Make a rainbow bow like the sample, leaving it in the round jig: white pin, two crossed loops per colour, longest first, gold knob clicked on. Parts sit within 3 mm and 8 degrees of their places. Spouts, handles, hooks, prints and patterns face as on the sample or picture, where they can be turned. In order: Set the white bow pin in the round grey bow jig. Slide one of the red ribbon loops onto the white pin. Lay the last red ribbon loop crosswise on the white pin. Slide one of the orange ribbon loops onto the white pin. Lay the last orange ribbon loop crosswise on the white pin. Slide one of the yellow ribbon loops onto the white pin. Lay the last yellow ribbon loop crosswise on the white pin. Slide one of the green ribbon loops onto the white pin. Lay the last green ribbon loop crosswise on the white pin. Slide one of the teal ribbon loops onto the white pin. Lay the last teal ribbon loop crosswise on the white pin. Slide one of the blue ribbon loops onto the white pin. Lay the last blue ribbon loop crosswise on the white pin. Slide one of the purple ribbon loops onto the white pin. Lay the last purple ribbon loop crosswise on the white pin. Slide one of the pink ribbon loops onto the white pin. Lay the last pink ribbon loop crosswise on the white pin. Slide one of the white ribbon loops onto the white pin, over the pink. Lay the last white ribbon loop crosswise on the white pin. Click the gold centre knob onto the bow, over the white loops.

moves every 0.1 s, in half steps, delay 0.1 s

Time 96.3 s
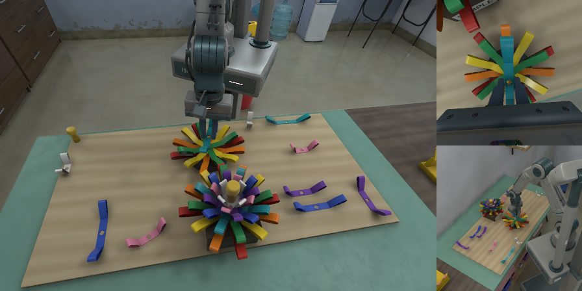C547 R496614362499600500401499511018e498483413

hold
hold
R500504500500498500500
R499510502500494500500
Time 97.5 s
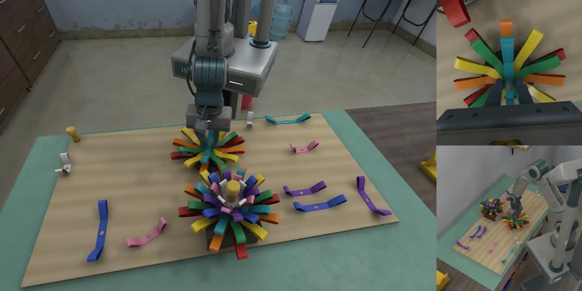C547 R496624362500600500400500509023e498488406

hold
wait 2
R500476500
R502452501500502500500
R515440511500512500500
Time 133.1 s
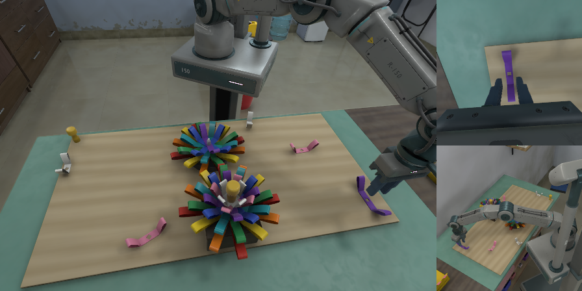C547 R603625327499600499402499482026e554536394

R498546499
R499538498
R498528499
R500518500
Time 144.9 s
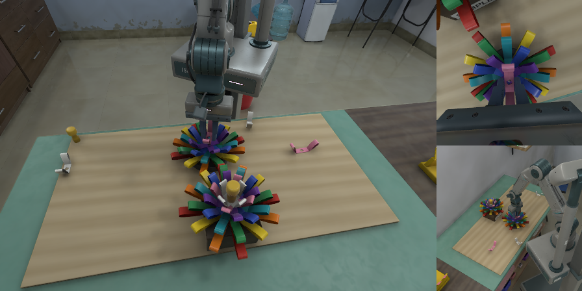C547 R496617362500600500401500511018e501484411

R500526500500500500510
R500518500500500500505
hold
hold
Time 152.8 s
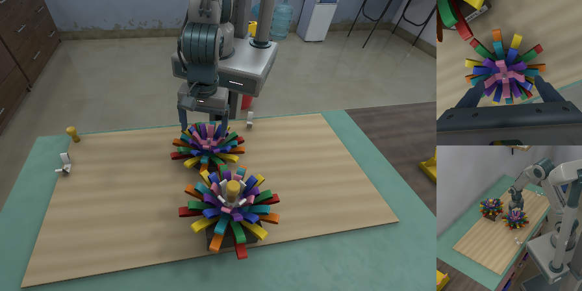C547 R490608361500600500403500523095e499481416

R388508483500534500500
R386514484500536500500
R386518484500536500477
R388518485500534500500
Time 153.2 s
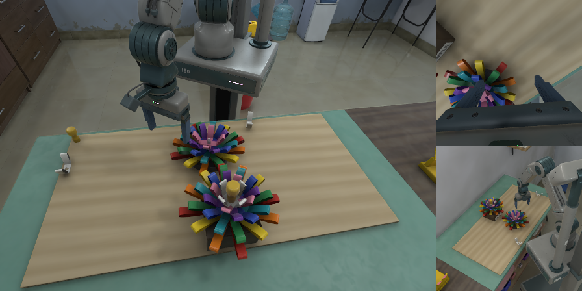C547 R464610357500600500414500550095e488486410

R388518483499534502500
R388518483499536502500
R390518483500534500500
R388516485500534500500
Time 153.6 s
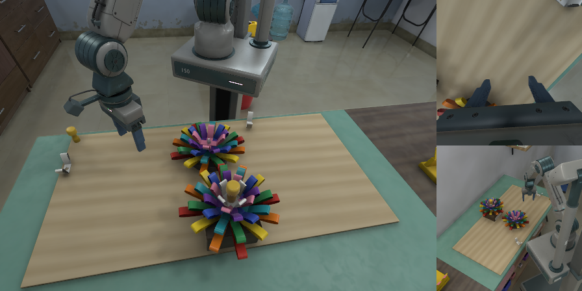C547 R443613354500600500427500568072e480491405

R388516485500534500500
R388518483499536502500
R390520483499536502500
R398520484500536500500
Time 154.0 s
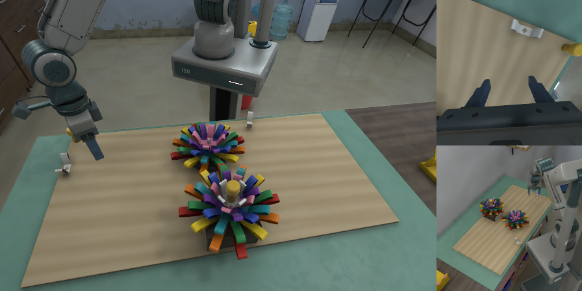C547 R419617351500600501447499585072e468502399

R408518487500534500500
R430518489499534502500
R452518494499532502500
R476510497500520500500
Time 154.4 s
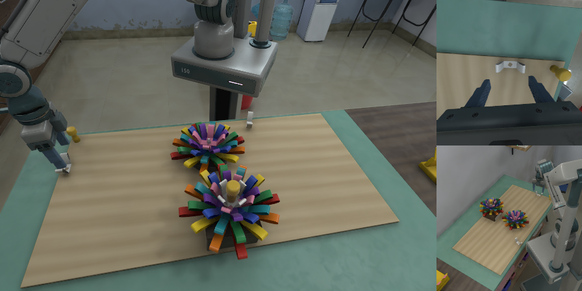C547 R400621348500600501470499595072e458514395

hold
R500500500
hold
hold
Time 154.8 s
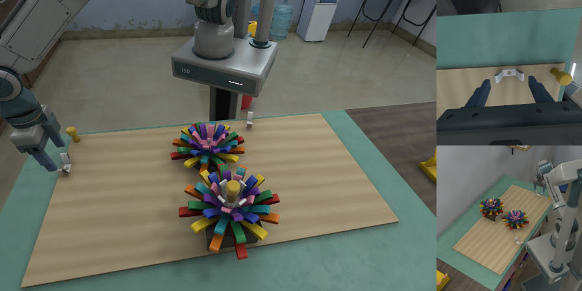C547 R397622348500600501479499598072e456517394

hold
R500514500
R500530500
R499534502500498500500
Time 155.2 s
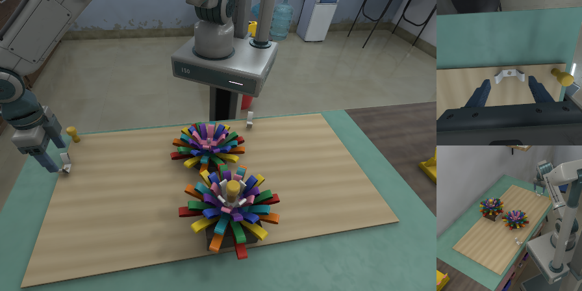C547 R397625348500600501478499598072e456519393

R500524500
R502512501
hold
hold
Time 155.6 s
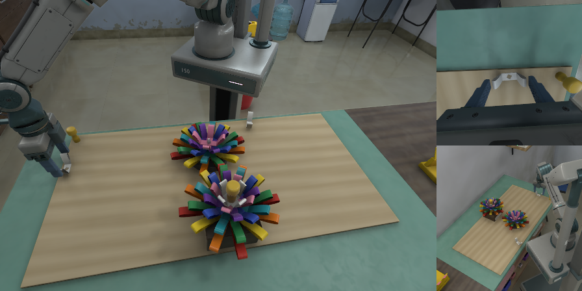C547 R397629348500600501478499597072e455520392

R500500500500500500487
hold
R500500500
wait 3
R510484503500506500500
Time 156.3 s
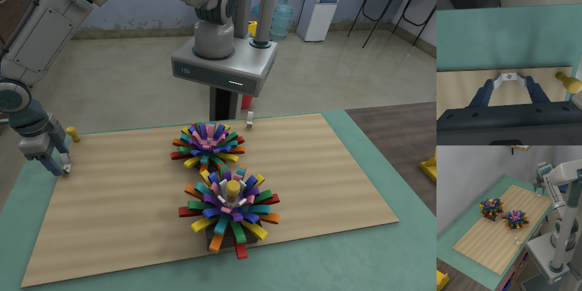C547 R397629348500600501478499597063e455521392

R524468505500512500500
R554458508499516502500
R580462512500520500500e568440504
R596466515500522500500
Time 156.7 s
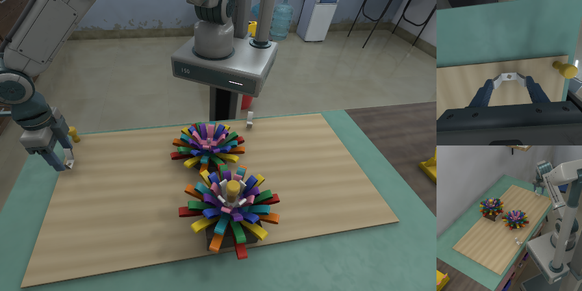C547 R402623349499600501485499599063e460514394

R600468514500522500500
R602470514501522498500
R602472516501522498500
R602474516502522501500
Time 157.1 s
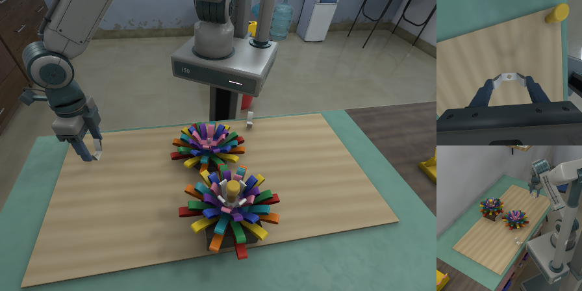C547 R423616351499600500501500600063e476501396

R604474515502522501500
R602474514501522498500
R602472516501522498500
R602472516500522500500
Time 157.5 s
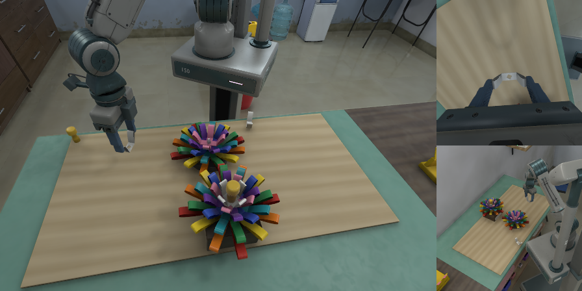C547 R448610355500600500520500598063e494490403

R604474515500522500500
R602474514500522500500
R600474516501522498500
R604478517501522498500
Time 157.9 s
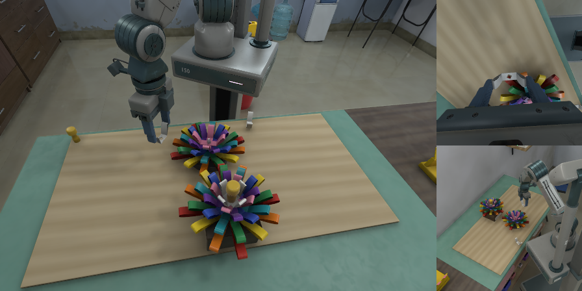C547 R469604358499600500536500593063e508483412

R604486517502522501500
R594500514502520501500
R581512510500522500500
R552526507501522498500
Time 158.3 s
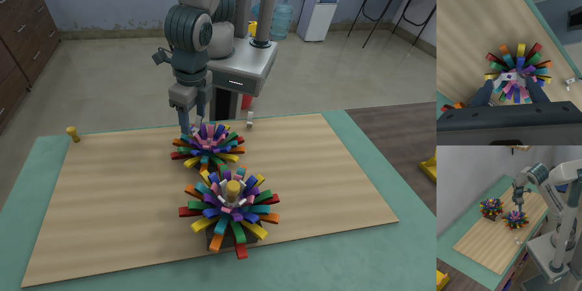C547 R490602361499600500550500587063e518481419

R528532504501520498500e527516487
R510522501500512500500
hold
hold
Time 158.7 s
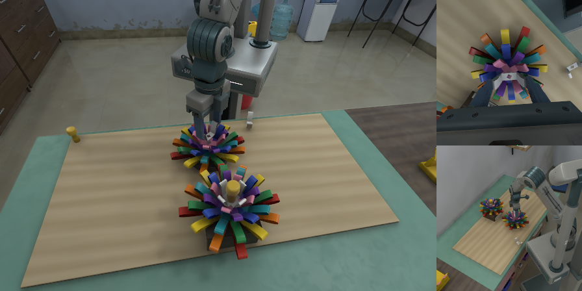C547 R496607362499600500560500580063e522484417

hold
R500506500
R500512500500498500500
R498518499
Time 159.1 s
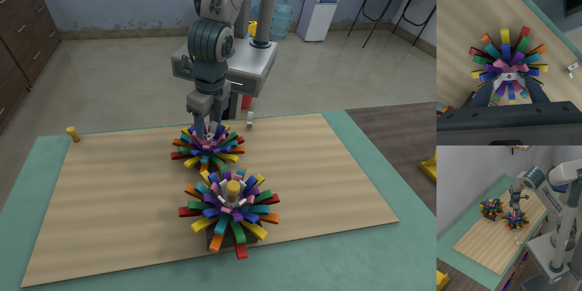C547 R496607362499600500560500580063e522484417

R498520499
R500520500
R500518500500500500510
R500512500500500500506
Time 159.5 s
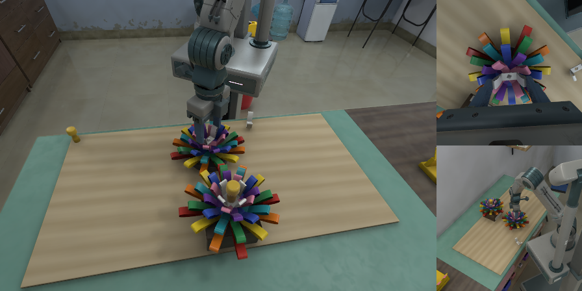C547 R496612362499600500559500581063e522486413

hold
hold
hold
hold
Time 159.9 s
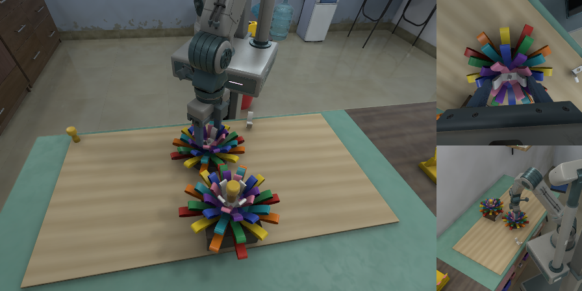C547 R496613362499600500559500581069e522487413

R503482505500496500500
R511466512500490500500
R531466535498484499500
R552478556500482500500
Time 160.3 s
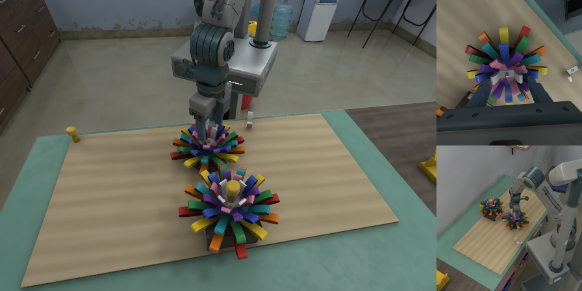C547 R498609364499600500555500583069e522484416

R564492570500480500500
R568502573500480500504
R567510575500480500500
R567516575500480500500
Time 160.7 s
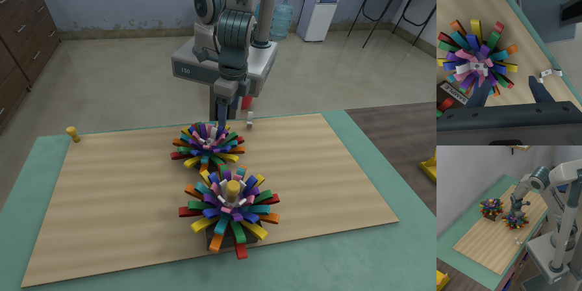C547 R511607378499600499542501591073e523478428

R568522573502480499500
R564528570502480499500
R555536559500480500500
R544542547500480500500
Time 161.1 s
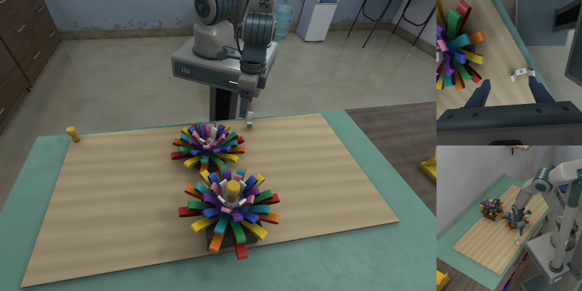C547 R525613393500600500528500596073e526476435

R527544529500480500500
R512538514501482498500
R505522506501490498500
hold
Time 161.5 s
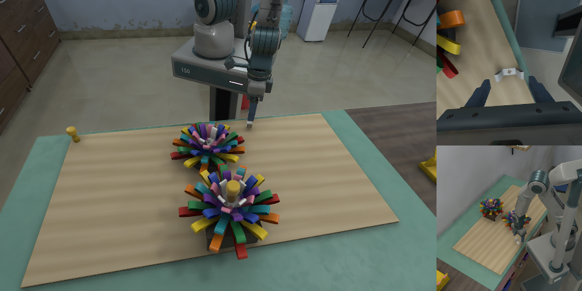C547 R530621399500600500515500599073e530479430

hold
R500500500500500500500
R498502499
R498516499
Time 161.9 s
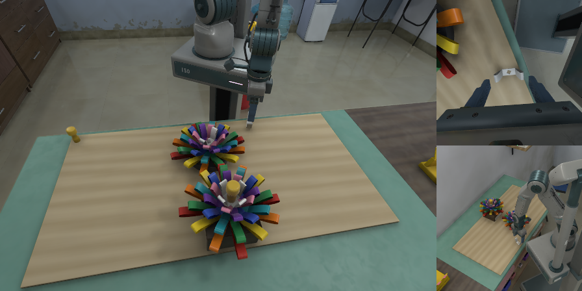C547 R530622399500600500515500599073e530480429

R500530500500498500500
R499532498
R499524498
R500512500
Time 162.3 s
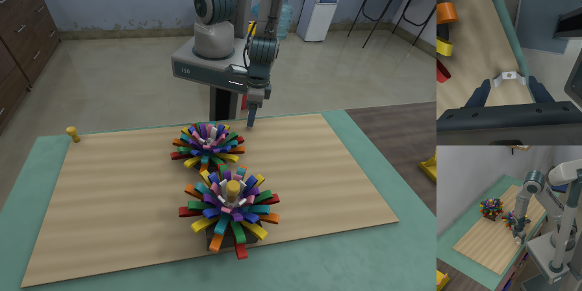C547 R530627399500600500514500599073e530483423

hold
hold
R499500502500500500486
hold
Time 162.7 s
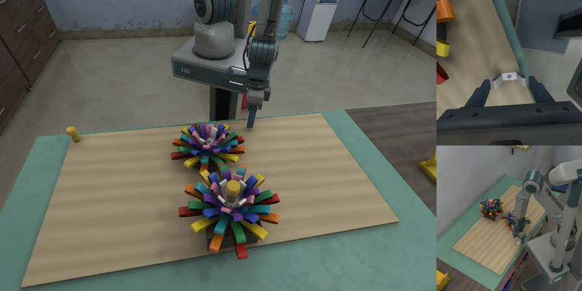C547 R530628399500600500514500599071e530484421

hold
hold
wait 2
R494482494500492500500
R488464486500484500500
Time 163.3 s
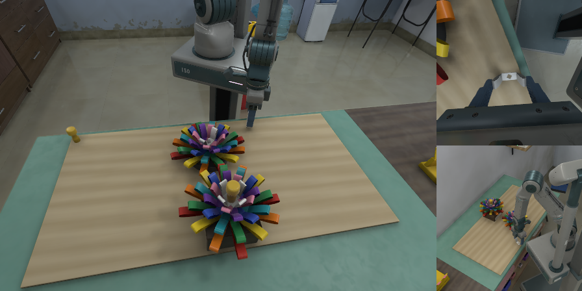C547 R530628399500600500513500599063e530484421

R477452474500476500500
R465450464500470500500
R457452456500466500500
R456454453500466500500
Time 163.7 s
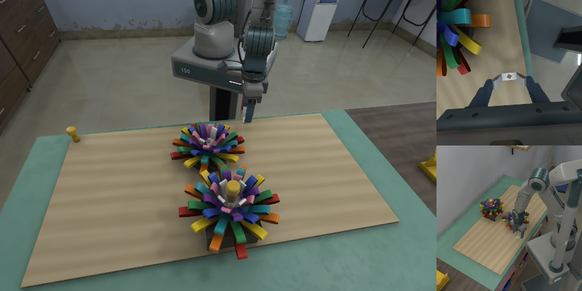C547 R525618393500600500494500600063e526479428

R456454453499466502500
R456454451499466502500
R456456451500466500500
R454458451500468500500
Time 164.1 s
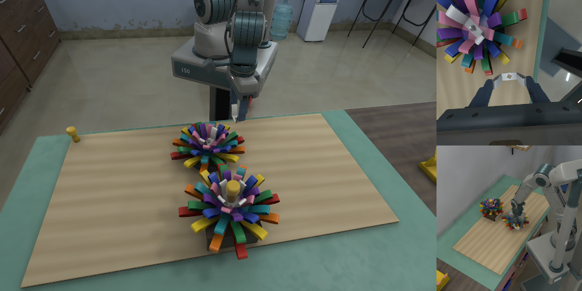C547 R515608382500600500469500595063e518475431

R454460451500468500500
R454462451500466500500
R451470448500466500500
R449482447500466500500
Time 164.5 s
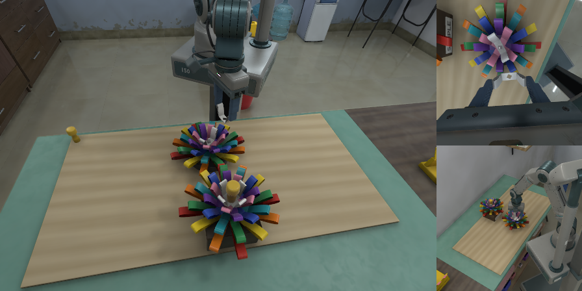C547 R504599370500600500444500583063e511475429

R454508451500466500500
R464532460499466502500
R478544477499468502500
R491540489498470499500
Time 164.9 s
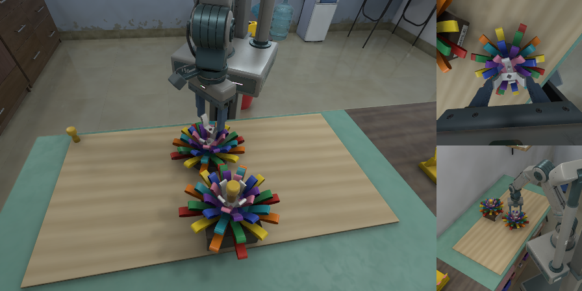C547 R496604362499600501426499567063e508479420

R498524499498480499500
R499510502
hold
hold
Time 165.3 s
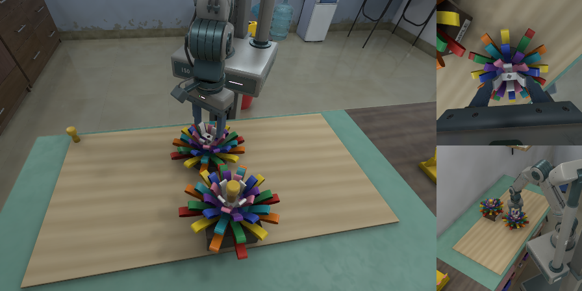C547 R496607362500600500420500560063e507480418

R501504498
R501510498
R500516500
R500518500
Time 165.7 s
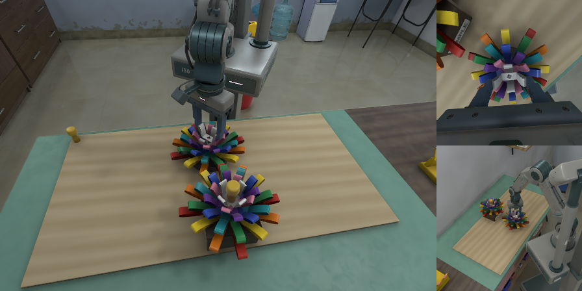C547 R496609362500600500420500560063e507481416

R500518500
R500516500500500500510
R500508500500500500506
hold
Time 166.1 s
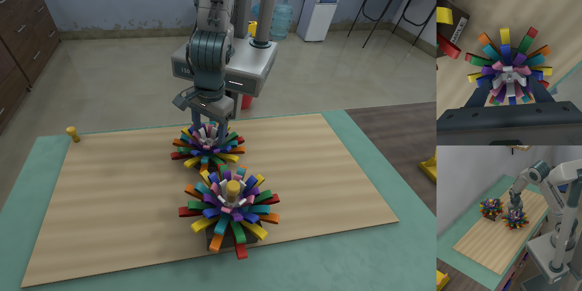C547 R496612362500600500420500560073e507483414

hold
hold
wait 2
R491482501
R479466502
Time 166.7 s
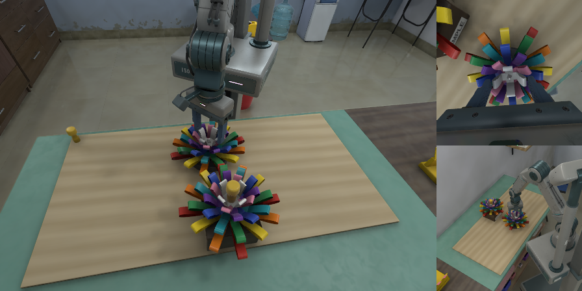C547 R496612362500600500420500560069e507483414

R448466507500502500500
R419478511
R402492512
R395502514500502500500
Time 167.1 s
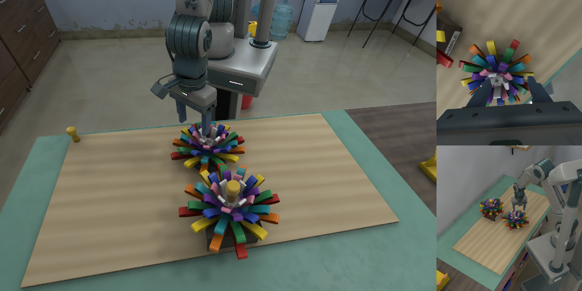C547 R481606364500600500420500561069e500480418

R393508514
R393512514
R393514514500502500500
R395512514500502500468
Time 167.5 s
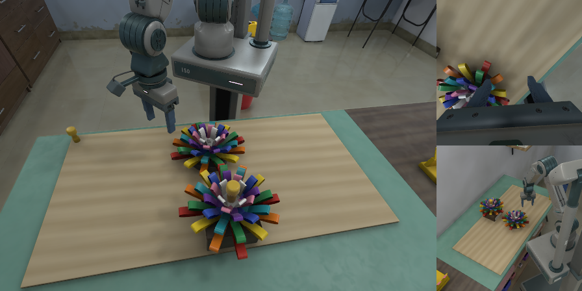C547 R458608367500600500421500562069e488482415

R395512514
R396514512
R394514512499502502500
R394514512e448526484
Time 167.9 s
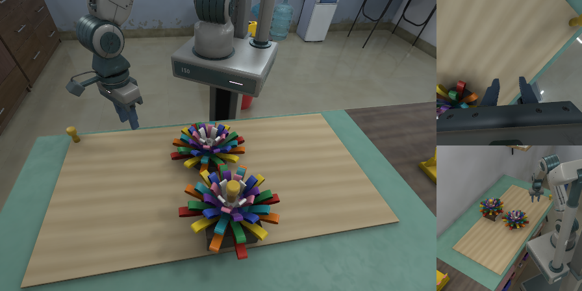C547 R439611369500600500422500562037e479485413

R395512514500502500500
R395514514
R395514514500502500500
R396514512
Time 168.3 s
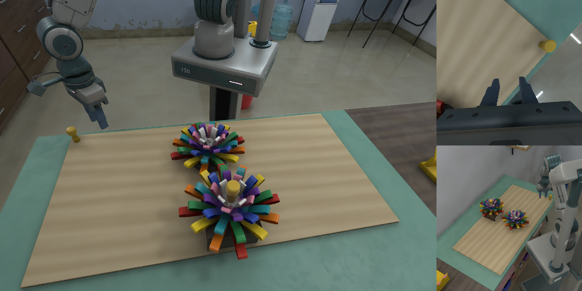C547 R413614373500600500422500563037e463493410

R407514511499502502500
R417516510
R437516508500502500500
R456516506
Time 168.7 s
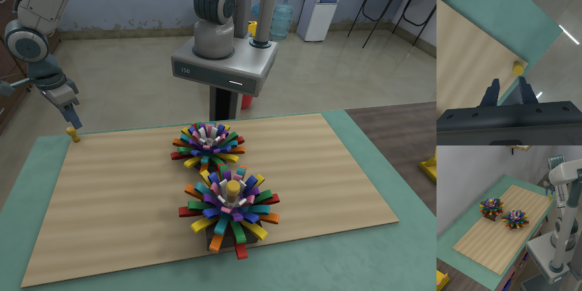C547 R397617375500600500423500564037e454499410

R479510502
hold
hold
R500500500
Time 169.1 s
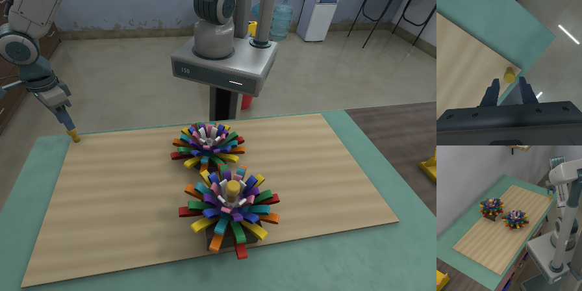C547 R393619375500600501423500564037e450502410

R500502500
R500512500
R500524500
R499530502
R499528502
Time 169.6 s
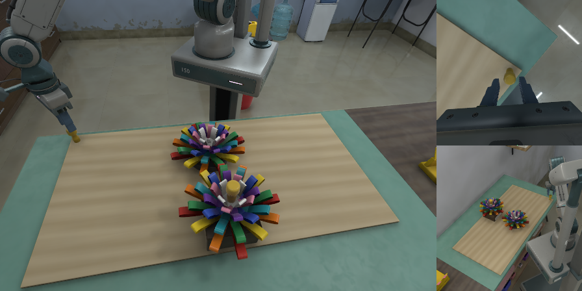C547 R393621375500600501423500564037e449503409

R501520502
R500512500
R500506500
hold
